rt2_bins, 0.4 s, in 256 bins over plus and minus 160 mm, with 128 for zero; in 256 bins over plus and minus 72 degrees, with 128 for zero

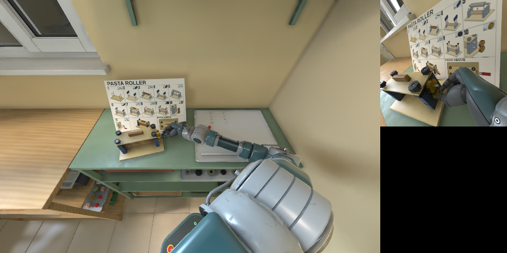R 518 -194 57, 36 77 -53, 90 -43 0, 0, tips 15 37 125, 16 56 125, 6 44 74, -10 40 66, -21 39 60. Base. Head -39 50. Camera 111 -53 620, 50 -40 -77, -63 -78 0

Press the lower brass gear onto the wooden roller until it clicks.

0 130 132 128 128 128 128 255 128 128 128 128 128 128 128 128 128 128 128 128 128 128 128 128 128 128 128 128
